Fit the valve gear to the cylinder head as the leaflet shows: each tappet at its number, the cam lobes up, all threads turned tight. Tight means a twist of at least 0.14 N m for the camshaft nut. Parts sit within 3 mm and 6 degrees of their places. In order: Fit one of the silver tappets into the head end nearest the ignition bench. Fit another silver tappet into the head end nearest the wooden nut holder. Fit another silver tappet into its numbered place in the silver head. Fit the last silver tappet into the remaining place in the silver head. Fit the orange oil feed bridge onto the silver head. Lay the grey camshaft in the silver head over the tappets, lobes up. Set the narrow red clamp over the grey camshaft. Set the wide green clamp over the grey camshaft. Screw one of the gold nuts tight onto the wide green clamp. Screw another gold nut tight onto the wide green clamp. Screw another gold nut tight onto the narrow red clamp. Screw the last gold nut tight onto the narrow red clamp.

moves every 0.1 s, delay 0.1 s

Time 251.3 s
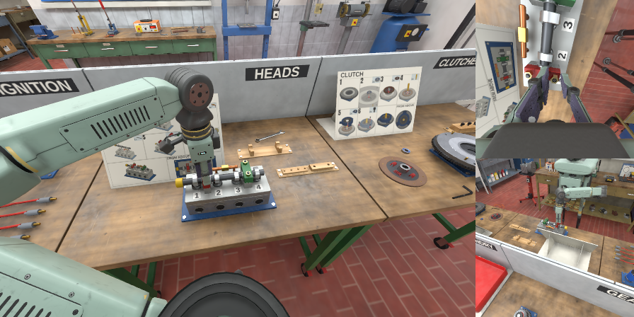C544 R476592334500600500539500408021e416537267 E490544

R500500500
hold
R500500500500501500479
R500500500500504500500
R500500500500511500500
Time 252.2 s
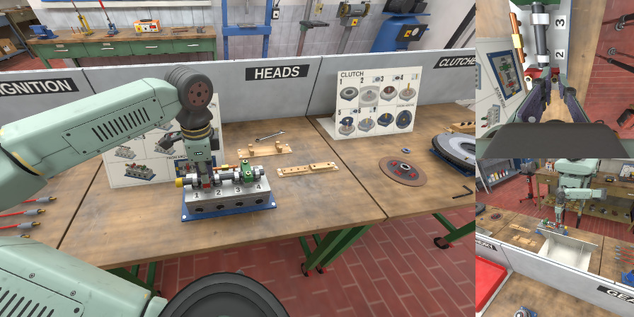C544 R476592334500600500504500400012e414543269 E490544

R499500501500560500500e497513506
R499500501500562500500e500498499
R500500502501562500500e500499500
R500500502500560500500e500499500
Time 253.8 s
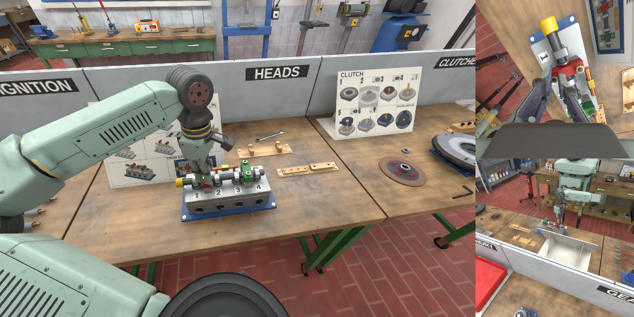C544 R476592335499600499534501594012e413549273 E490544

R501500500500561500500e500499499
R501500500500561500500e500501501
R501500500500561500500e500500500
R501500500500560500500
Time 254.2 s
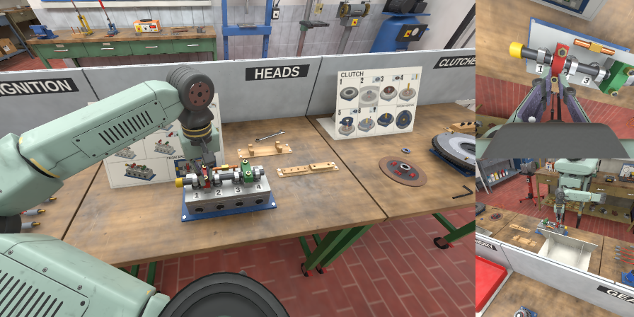C544 R476592334499600500595501531012e413549273 E490544

R501500500500560499500e498508502
R500500500500557500500e499505501
R500500500500536500500
R500500501500514500500
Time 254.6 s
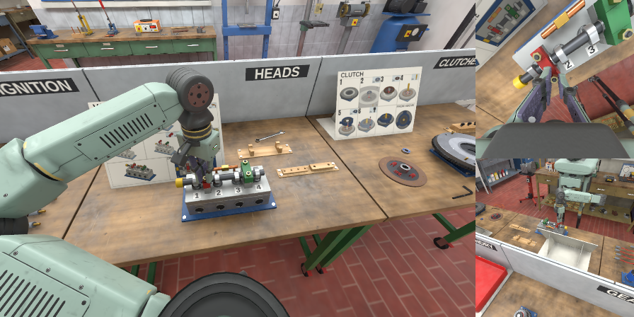C544 R476592334499600500582501443011e412553274 E490544

hold
hold
R501500501500475500510
R501500501500450500509e504474489
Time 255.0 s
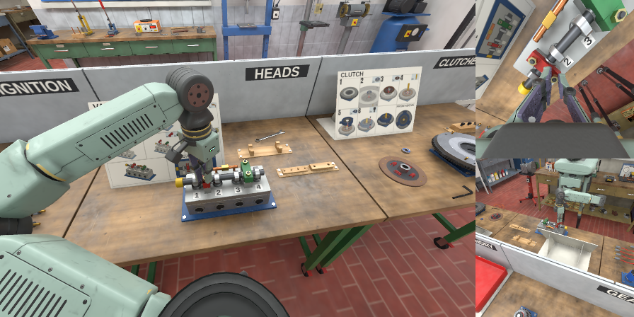C544 R476592334500600500579500438011e412553274 E490544

R501500501500438500500
R500499500501438500500
R499500500501439500500e504485493
R499500500500440500500e502493497
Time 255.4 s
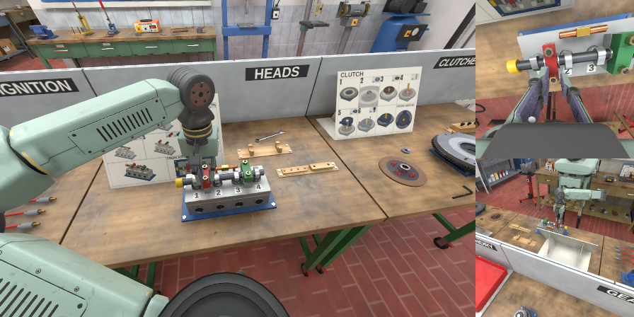C544 R476592335499600500597501524021e415540269 E490544

R500500501500438500500e501497499
R499500501500437500500e500502501
R499500500500438500500e498504501
R499500500500438500500e499500499
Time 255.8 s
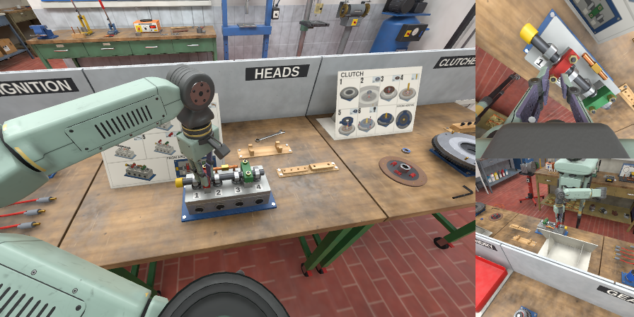C544 R476592335500600499542501591021e415540269 E490544

R500500500500439500500e500500499
R500500500500439500500e500500499
R500500500500438500500e499500498
R499500499500438500500e500499498
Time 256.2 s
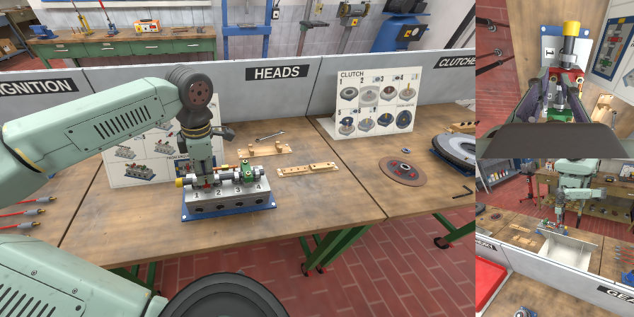C544 R476592335500600499456501590021e415540269 E490544

R500500499500437500500e500498497
R500500499500439500500e500500499
R500500499500438500500e498504500
R499500500500439500500e500499498
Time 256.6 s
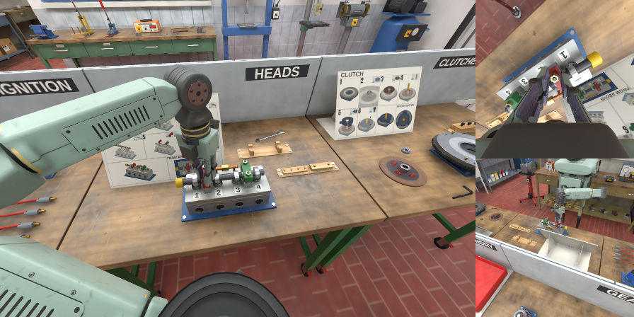C544 R476592335501600499405501532021e415540268 E490544

R500500500500439500500e501497498
R500500499500438501500e500500500
R501500499500438500500e500500500
R500500500500439500500e500500500
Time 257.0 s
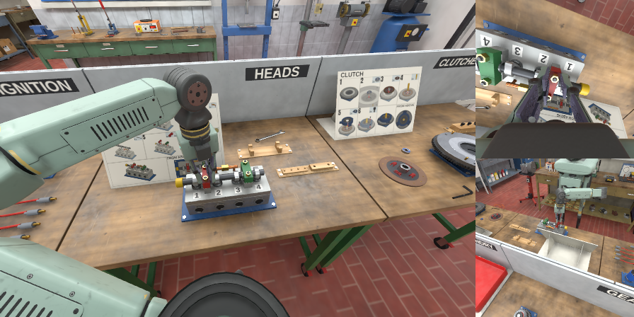C544 R475592334500600500416500446021e415540268 E490544

R500500500500439500500e499503501
R501500500500437500500e502496499
R501500500500438500500e504489497
R500500500500441500500e504490497
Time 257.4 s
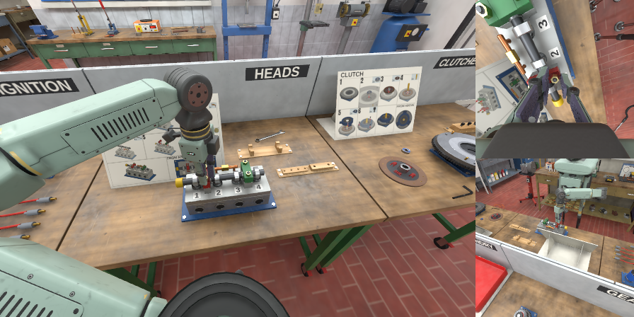C544 R476592334500600500501500400021e415538267 E490544

R500500500500464500500
R500500500500486500500
hold
hold
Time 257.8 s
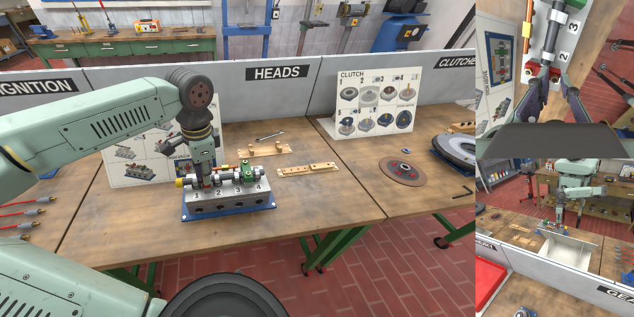C544 R476592334500600500544500410021e416536266 E490544

R500500500500504500479
R500500500500511500500
R500500500500530500500e494519508
R500500500500550500500
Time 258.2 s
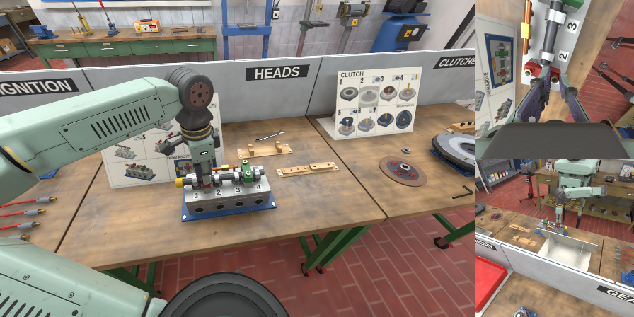C544 R476592334500600500533500406013e415539268 E490544

R500500500500560500500
R500500501500560500500
R500500501500560500500e497513506
R500500501500560500500e499502500
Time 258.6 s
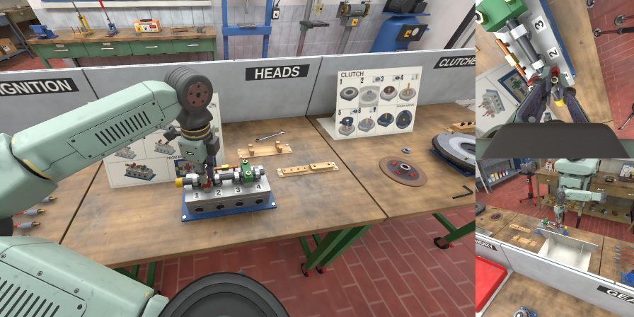C544 R476592334500600500452500413011e412549272 E490544

R500500501500562500500e499500499
R500500501500562499500e500498498
R500500501500560499500e500499499
R500500502500561500500e500501502
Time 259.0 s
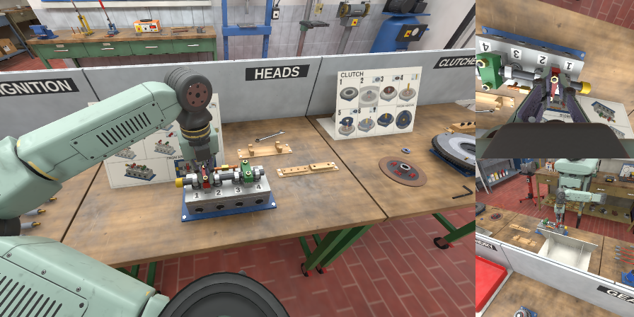C544 R475592334500600500404500472011e412549272 E490544

R501500502500560500500e500499501
R501500502500561500500e499503502
R501500501500560500500e500500501
R501500501500561499500e501496499
